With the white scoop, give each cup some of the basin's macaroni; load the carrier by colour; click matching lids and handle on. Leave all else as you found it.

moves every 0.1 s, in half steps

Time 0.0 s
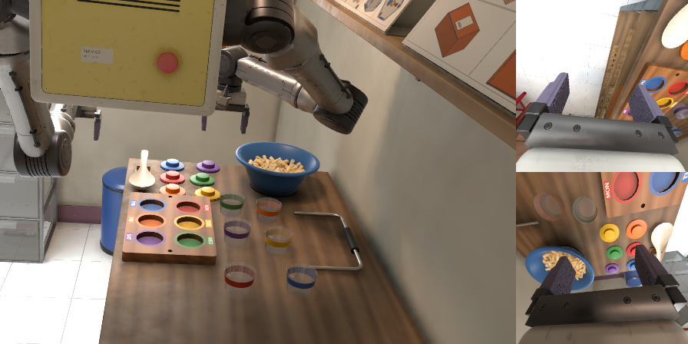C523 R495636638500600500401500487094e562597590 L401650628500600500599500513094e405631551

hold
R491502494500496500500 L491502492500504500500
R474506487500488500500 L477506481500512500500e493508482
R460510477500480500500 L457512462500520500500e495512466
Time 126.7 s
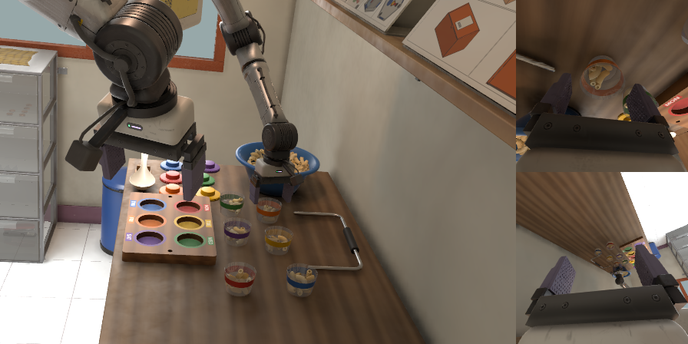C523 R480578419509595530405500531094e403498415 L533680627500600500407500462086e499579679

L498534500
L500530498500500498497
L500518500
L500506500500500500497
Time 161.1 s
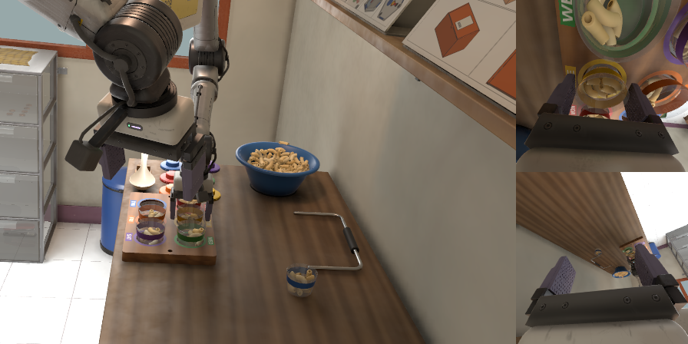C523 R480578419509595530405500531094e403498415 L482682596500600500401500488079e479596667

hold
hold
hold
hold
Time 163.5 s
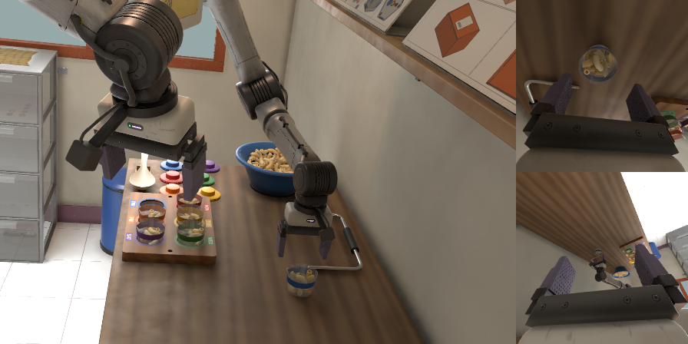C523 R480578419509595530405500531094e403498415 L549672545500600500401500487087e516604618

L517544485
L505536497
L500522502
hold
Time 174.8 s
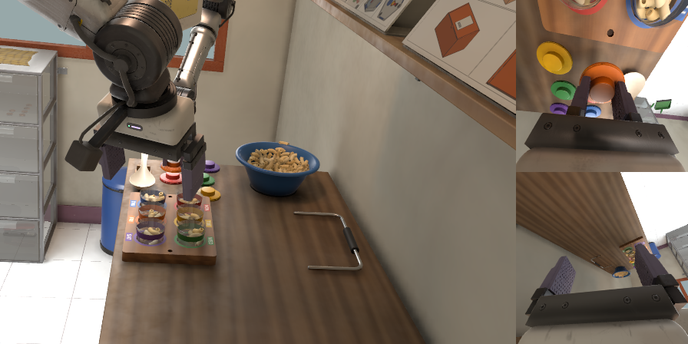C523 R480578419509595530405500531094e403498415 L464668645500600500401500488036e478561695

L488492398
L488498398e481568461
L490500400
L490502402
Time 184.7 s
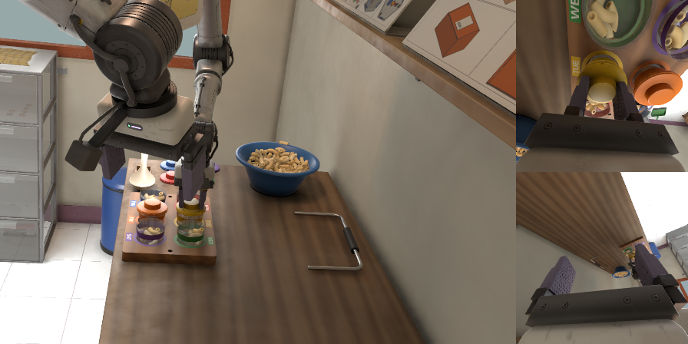C523 R480578419509595530405500531094e403498415 L482674596500600500401500488039e481593670

L500528500500500500508
L500528502500500500508
L502528500
hold
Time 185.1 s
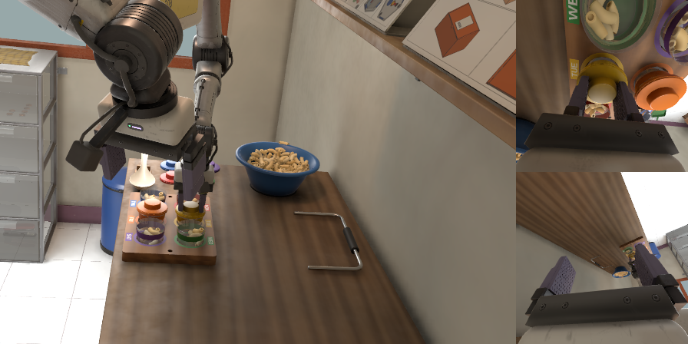C523 R480578419509595530405500531094e403498415 L482677596500600500401500488040e481594669

L500518502
L500510502
L500502502
L500498502500500500514
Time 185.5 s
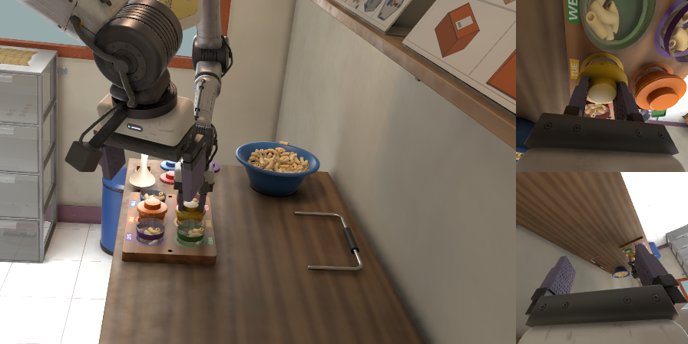C523 R480578419509595530405500531094e403498415 L482676596500600500401500488040e481594670

L500496500
hold
hold
hold
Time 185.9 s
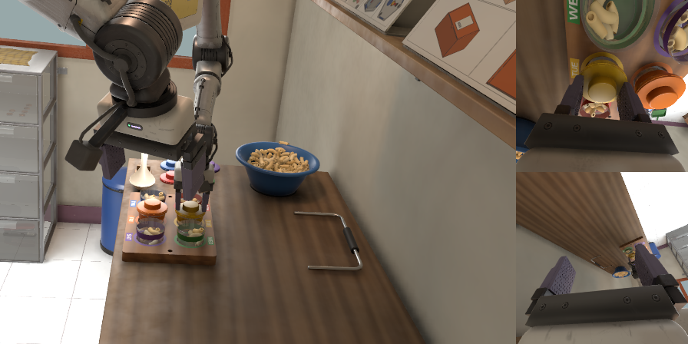C523 R480578419509595530405500531094e403498415 L482676596500600500401500488054e481594670

hold
L500480502
L498460508
L492460539500500500503
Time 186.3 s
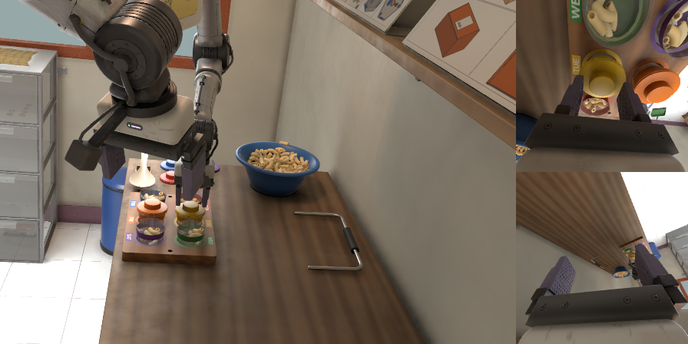C523 R480578419509595530405500531094e403498415 L482673597500600500401500488054e481592672

L481474574
L474486599
L472496605
L474500605
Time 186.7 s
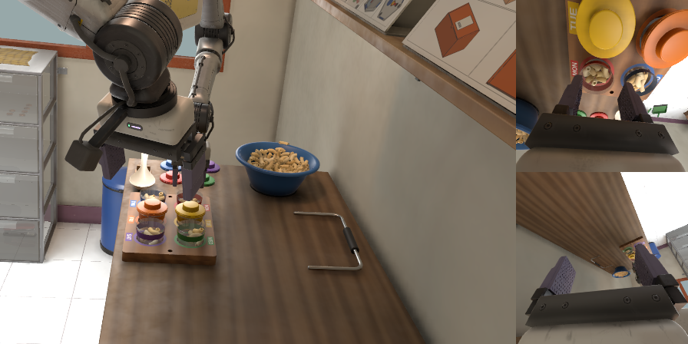C523 R480578419509595530405500531094e403498415 L477668616500600500401500488057e480578685

L472502607
L472502607
L472502607
L474500605
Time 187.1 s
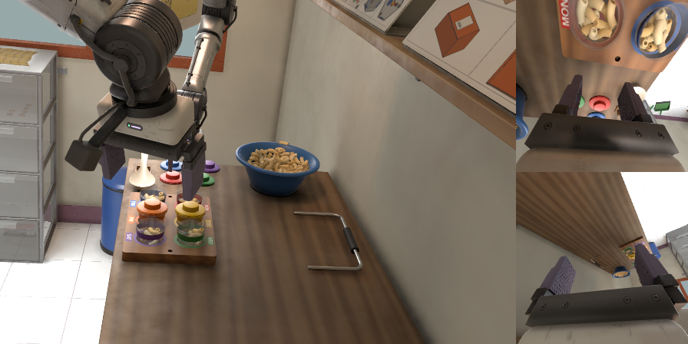C523 R480578419509595530405500531094e403498415 L471668639500600500401500488057e480563694

L472500607
L472502607
L472504605
L476514597
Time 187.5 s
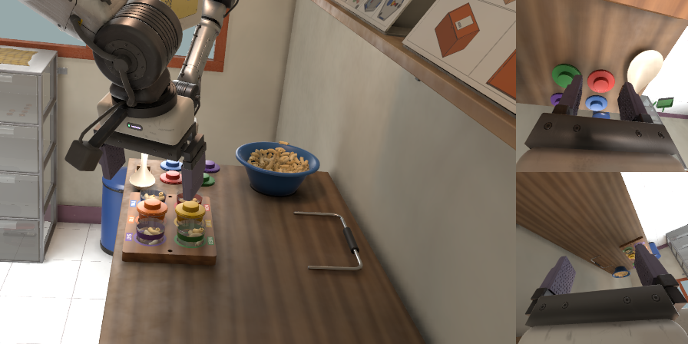C523 R480578419509595530405500531094e403498415 L465669662500600500401500488057e481551699

L477528583
L485550552
L494564521e483548484
L500560502
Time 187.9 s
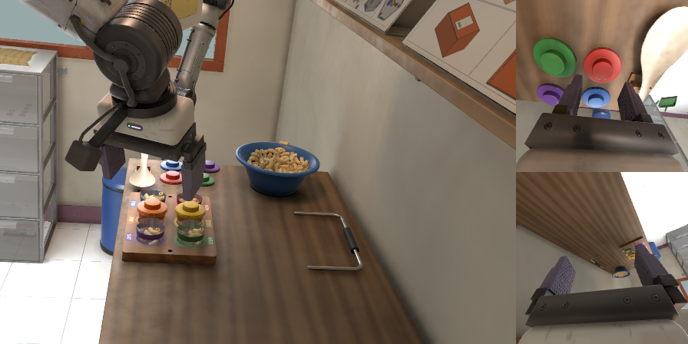C523 R480578419509595530405500531094e403498415 L461678674500600500401500488057e477555698

L500544498
L500524500
hold
hold
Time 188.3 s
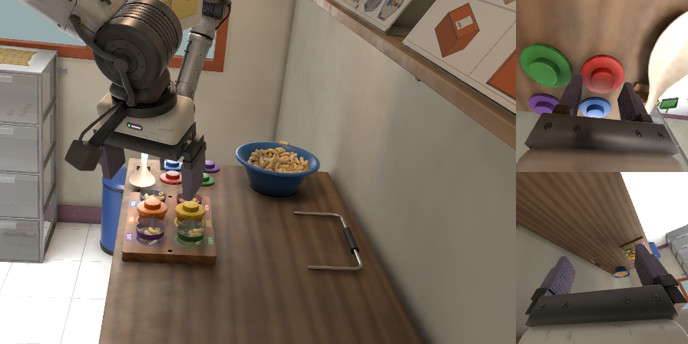C523 R480578419509595530405500531094e403498415 L461684674500600500401500488057e476561696

hold
L498514502500500500497
L498526502500500500496
L498530500
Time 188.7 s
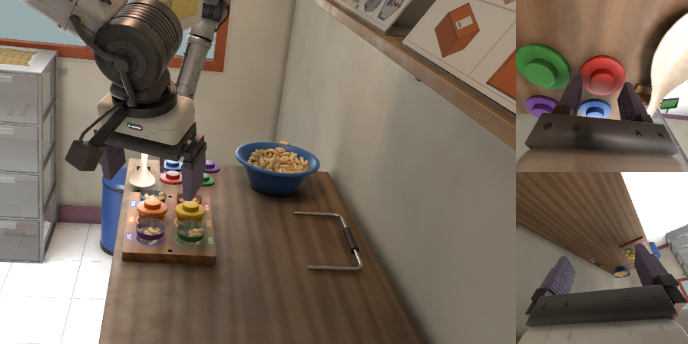C523 R480578419509595530405500531094e403498415 L461686674500600500401500488057e475563695

L500526500
L502516500500500500497
hold
L500500500500500500497
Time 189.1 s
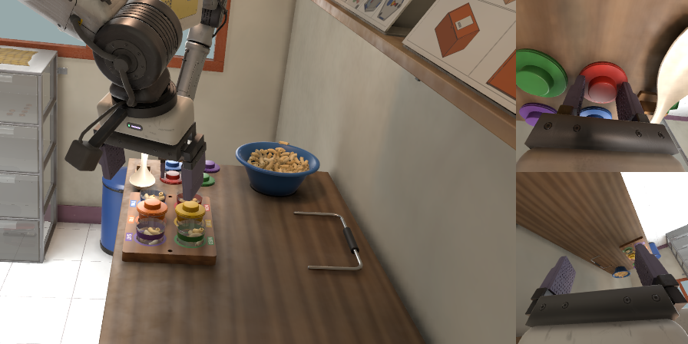C523 R480578419509595530405500531094e403498415 L461691674500600500401500488050e474566693

hold
L498500500500500500497
L500500500
L500500500500500500497
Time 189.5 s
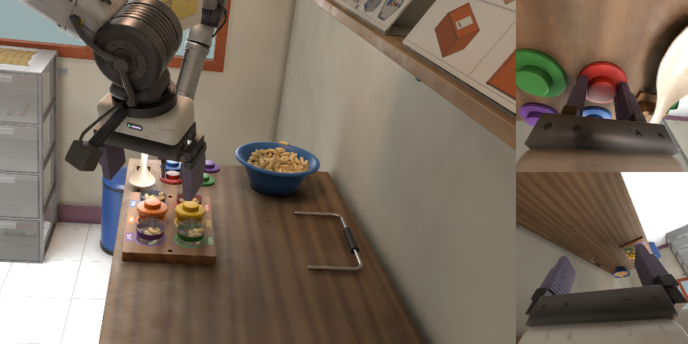C523 R480578419509595530405500531094e403498415 L461691674500600500401500488044e474566693

hold
L500500500500500500497
hold
hold
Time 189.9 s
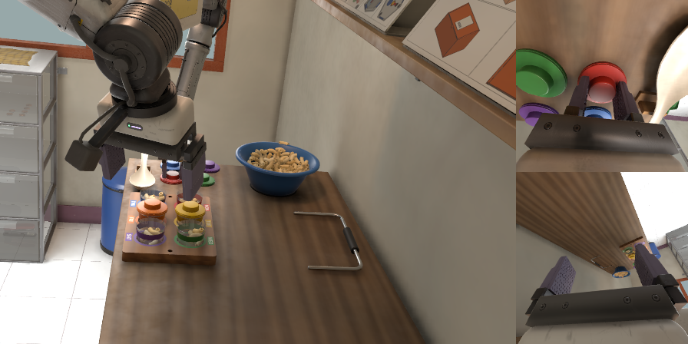C523 R480578419509595530405500531094e403498415 L461691674500600500401500488039e474566693

hold
L500500500500500500497
L500500500500500500496
L500500500500500500508
hold
L500500500500500500508
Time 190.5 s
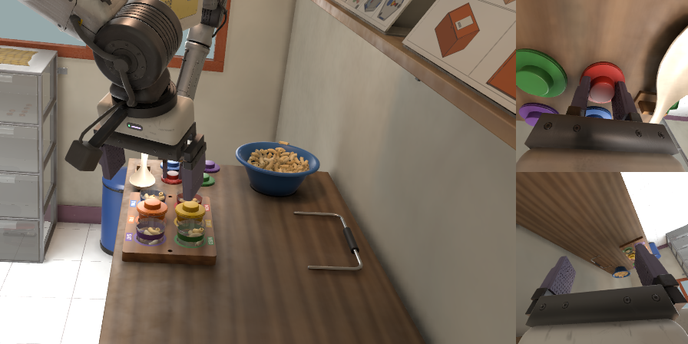C523 R480578419509595530405500531094e403498415 L461691674500600500401500488036e474566693

hold
hold
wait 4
L500480500
L500460500
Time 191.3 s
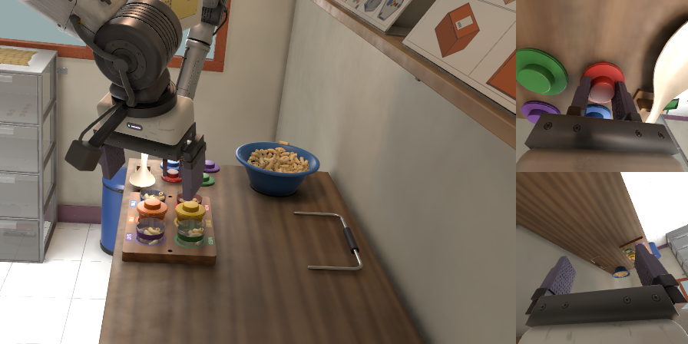C523 R480578418509595530405500531094e403498415 L461688674500600500401500488036e474565694

L502438502
L502422498
L506418483
L512424460500500500500
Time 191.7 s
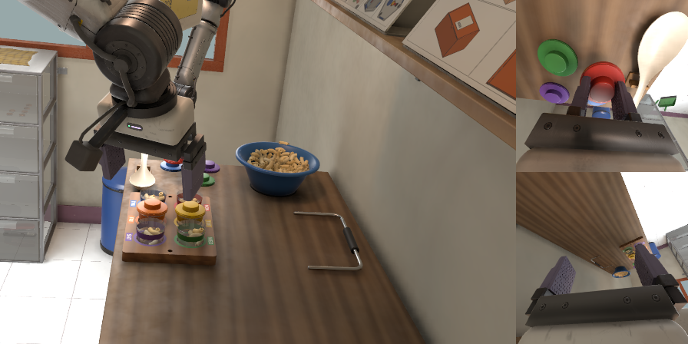C523 R480578419509595530405500531094e403498415 L462674673500600500401500488036e479552699

L520450433
L526478413
L530494402
L530500402
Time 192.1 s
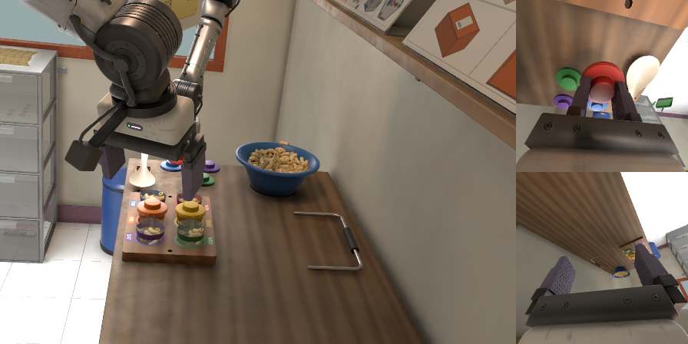C523 R480578419509595530405500531094e403498415 L468667653500600500401500488036e482552699

L532500404
L530500404
L530500404e504558470
L530502404
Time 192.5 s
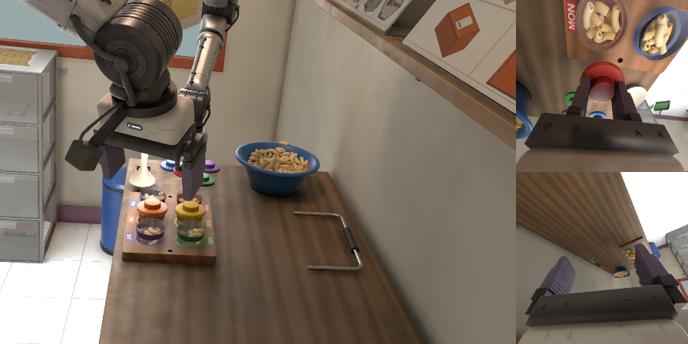C523 R480578419509595530405500531094e403498415 L474667633500600500401500488036e482564694

L531502410
L526502422
L517512448
L507522477
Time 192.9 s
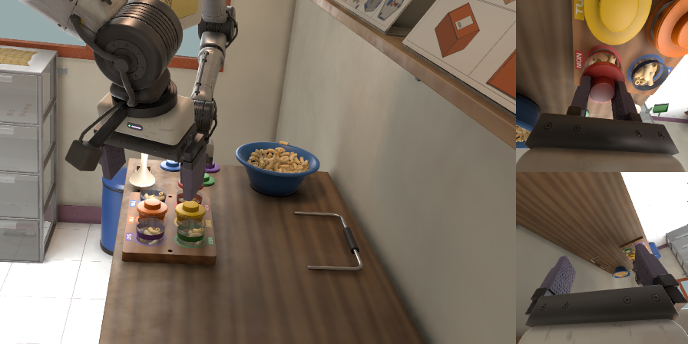C523 R480578419509595530405500531094e403498415 L479668619500600500401500488036e482576686

L501518494
hold
hold
hold
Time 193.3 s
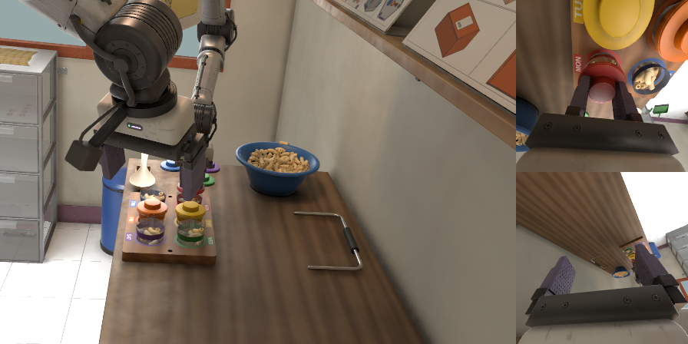C523 R480578419509595530405500531094e403498415 L479670618500600500401500488038e482577685

L500514502500500500508
L500528502
L498532500500500500508
L498530498
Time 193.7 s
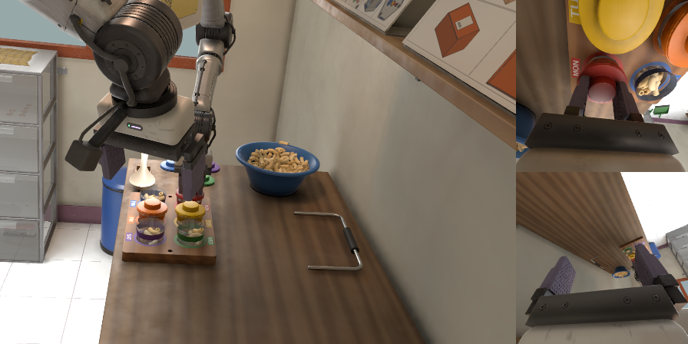C523 R480578419509595530405500531094e403498415 L479676618500600500401500488039e481579683

L500528500500500500508
L500528500500500500508
L500528500
L500526500
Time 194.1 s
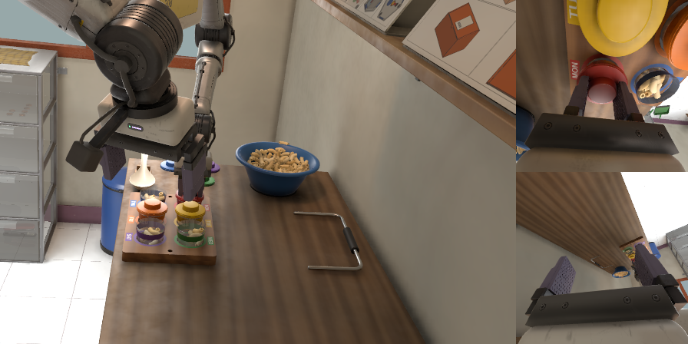C523 R480578419509595530405500531094e403498415 L479677618500600500401500488040e480581682

L500518500
L500510500
L500502500
L500498500500500500514
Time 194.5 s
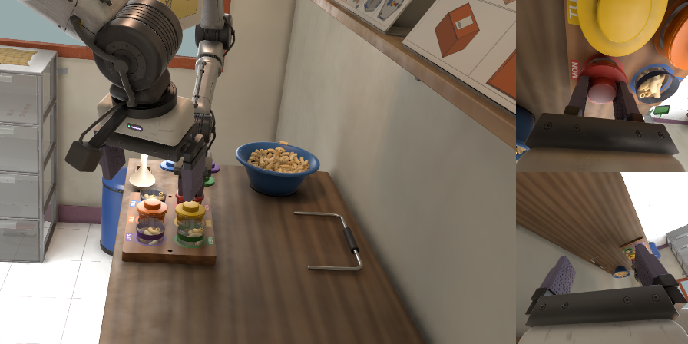C523 R480578419509595530405500531094e403498415 L479676618500600500401500488040e481580683

L500496500
hold
hold
hold
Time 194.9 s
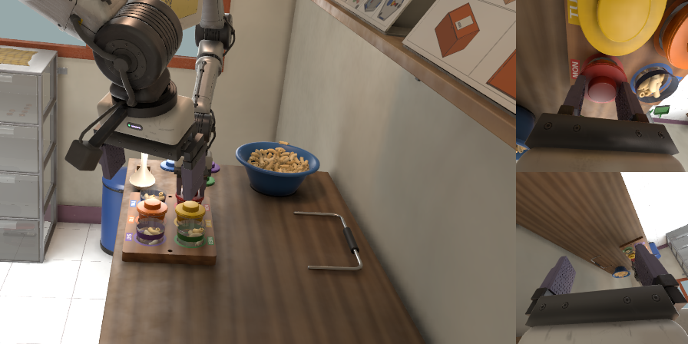C523 R480578419509595530405500531094e403498415 L479676618500600500401500488049e481580683

hold
hold
hold
L500482500
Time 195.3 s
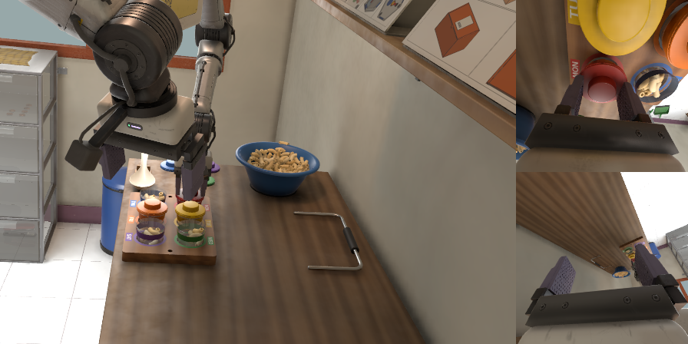C523 R480578419509595530405500531094e403498415 L479676618500600500401500488054e481580683

L501464506
L503462533500500500503
L506470562
L507484585
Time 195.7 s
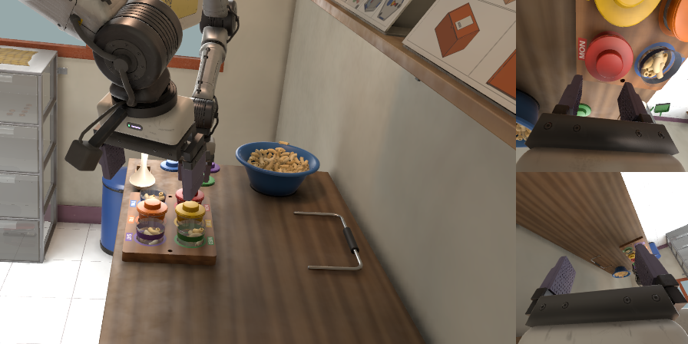C523 R480578419509595530405500531094e403498415 L480668627500600500401500488057e482572689

L507496595
L508500600
L508502602
L508502602
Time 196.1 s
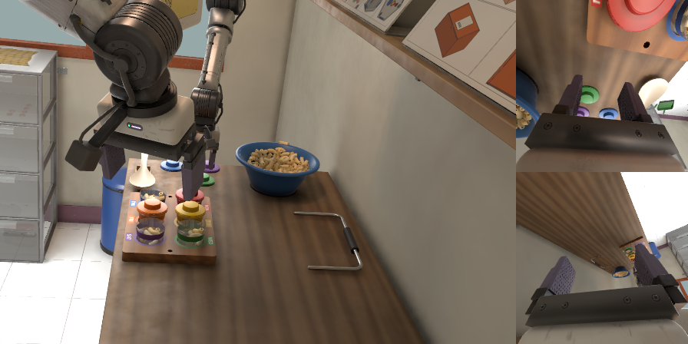C523 R480578419509595530405500531094e403498415 L481668649500600500401500488057e485557696

L508500600
L508500600
L509504596
L507520585
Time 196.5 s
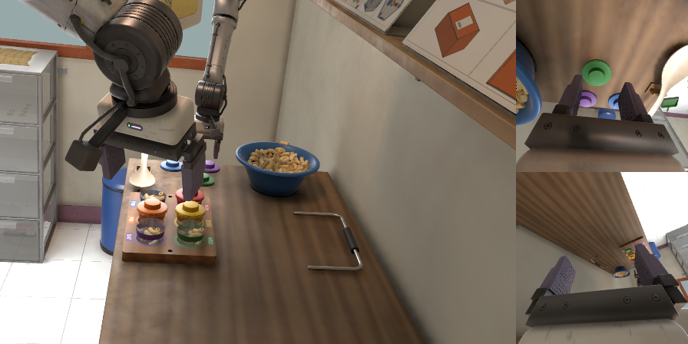C523 R480578419509595530405500531094e403498415 L483669670500600500401500488057e488547699

L505538566
L503554537
L501562513
L500554500
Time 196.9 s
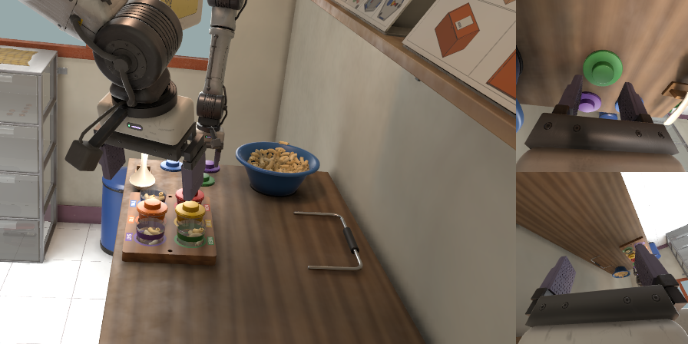C523 R480578419509595530405500531094e403498415 L484679677500600499401500488057e486554697

L500538500
L500520502
L500506500
hold
hold
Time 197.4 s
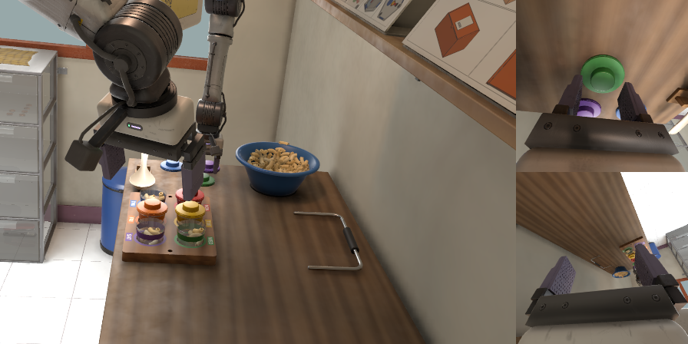C523 R480578419509595530405500531094e403498415 L484684677500600500401500488057e485559696

L498514500500498500497
L498526500
L496530497500500500500
L500526500
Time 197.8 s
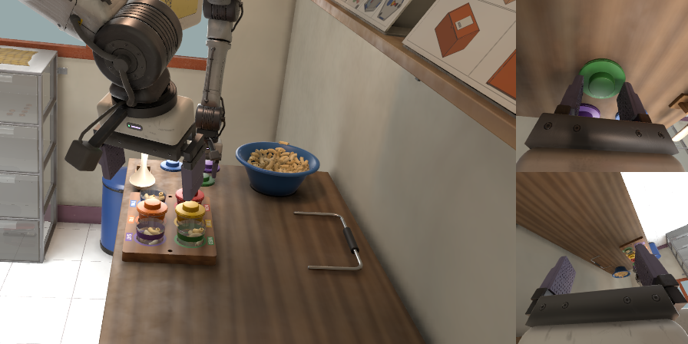C523 R480578419509595530405500531094e403498415 L483689677500600500401500487054e484562694

L502516502500500500497
hold
L500500500500500500497
hold
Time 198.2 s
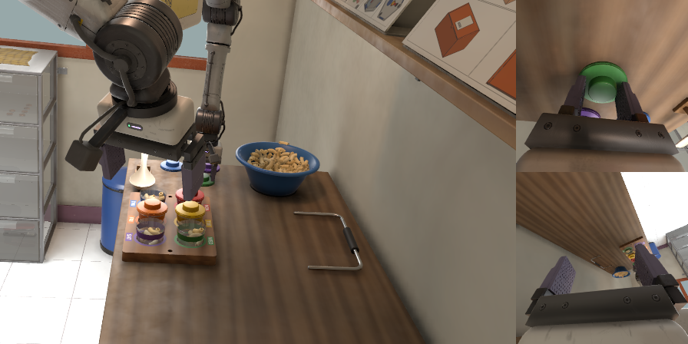C523 R480578419509595530405500531094e403498415 L484691677500600500401500487048e483564693

L498500498500500500497
L500500500
L500500500500500500497
hold
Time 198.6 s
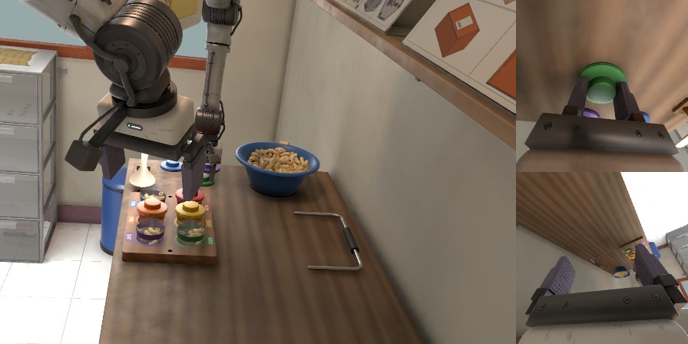C523 R480578419509595530405500531094e403498415 L483691677500600500401500487042e483564693

L500500500500500500497
hold
hold
L500500500500500500497
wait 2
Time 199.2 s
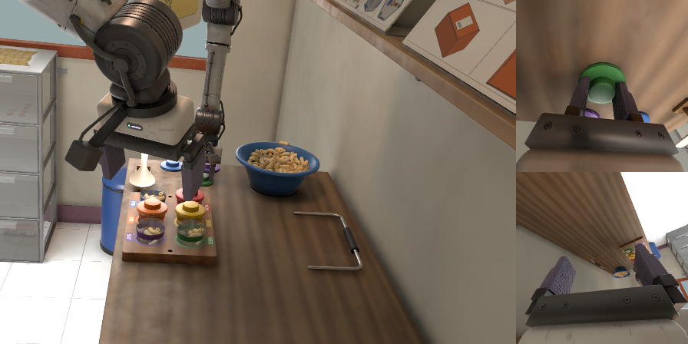C523 R480578419509595530405500531094e403498415 L483691677500600500401500487038e483564693

hold
L500480500500500500497
L500454500500500500496
L502428502502500500508
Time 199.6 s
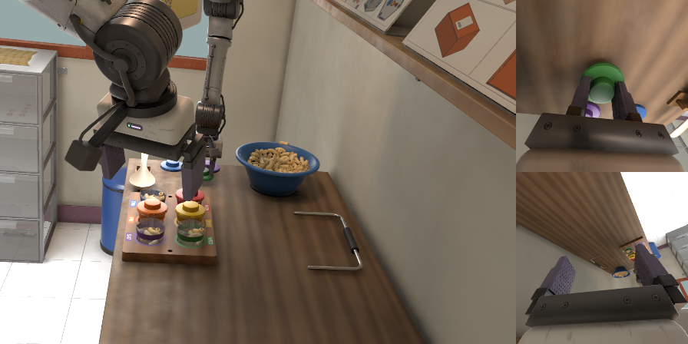C523 R480578419509595530405500531094e403498415 L483684677500600500401500487036e484560695

L501414496500500500500
L500416471500500500508
L500430443
L501460414
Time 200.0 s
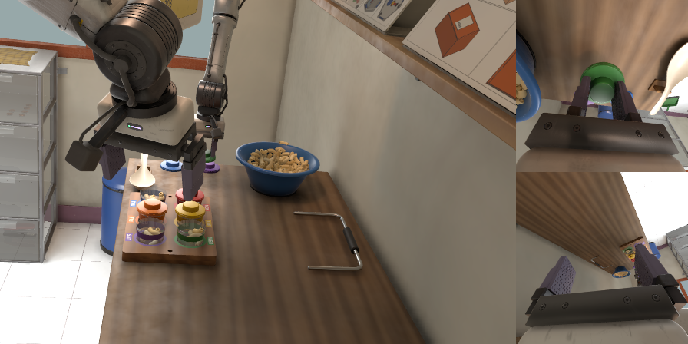C523 R480578419509595530405500531094e403498415 L483669671500600501401500487035e487546700

L501484396e504528491
L501498388
L503500388
L502500390
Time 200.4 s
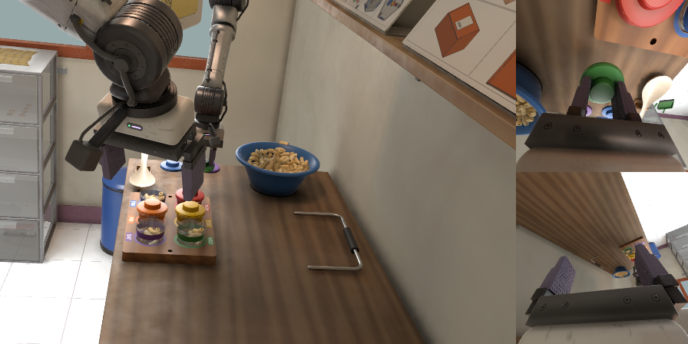C523 R480578419509595530405500531094e403498415 L484667645500600501401500487035e487555697

L502500390498500500500
L502502390
L500502390
L500500390
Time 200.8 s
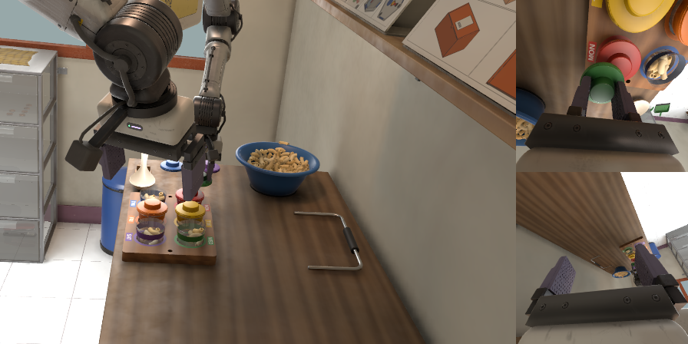C523 R480578419509595530405500531094e403498415 L484667621500600500401500487035e484571689

L502500392
L502500392
L502500390
L502500390e502576423
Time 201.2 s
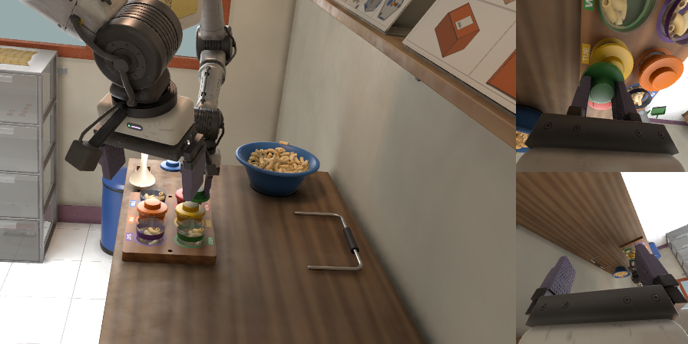C523 R480578419509595530405500531094e403498415 L484667598500600500401500487035e482588676

L502500392e505570417
L501500396
L501502406
L501514437
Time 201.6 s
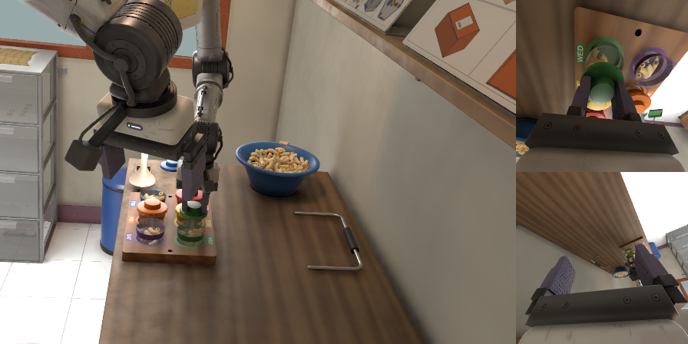C523 R480578419509595529405500531094e403498415 L485667578500600500401500487035e483602658

L500522469
L499516494
L500506500
hold
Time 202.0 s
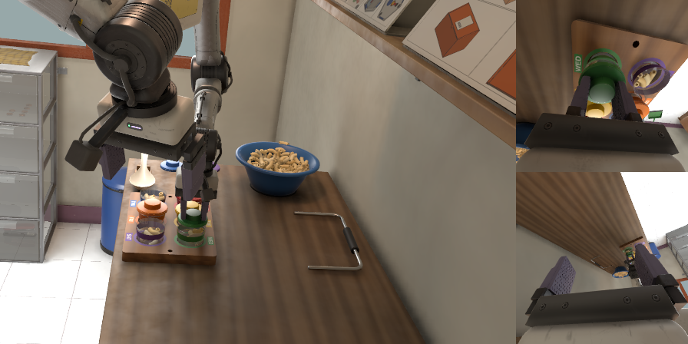C523 R480578419509595530405500531094e403498415 L485670574500600500401500487036e482604654

L500500500500500500508
L500502500500500500508
L498514502500500500508
L498526502
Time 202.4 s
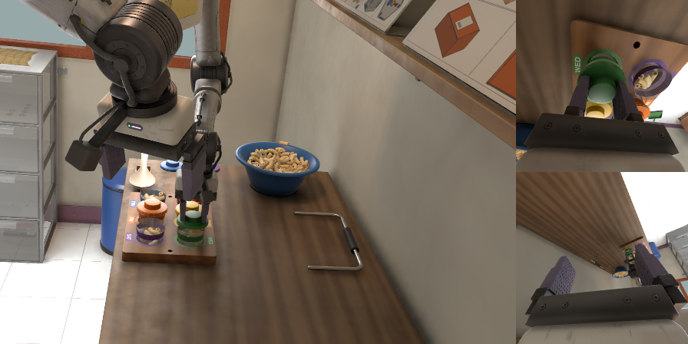C523 R480578419509595530405500531094e403498415 L485672574500600500401500487039e482604653

L498530502500500500508
L500530500
L500528500
L500528502500500500508
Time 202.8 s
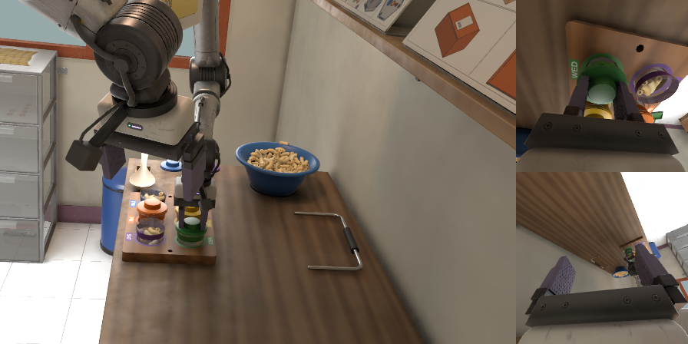C523 R480578419509595530405500531094e403498415 L485676574500600500401500487040e481605652

L500528502
L500526502
L500518502
L500510502
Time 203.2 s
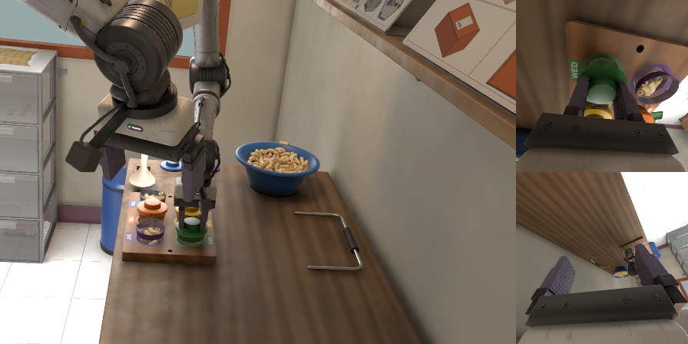C523 R480578419509595530405500531094e403498415 L485677574500600500401500487040e481605652

L500502502
L500496502500500500514
hold
hold
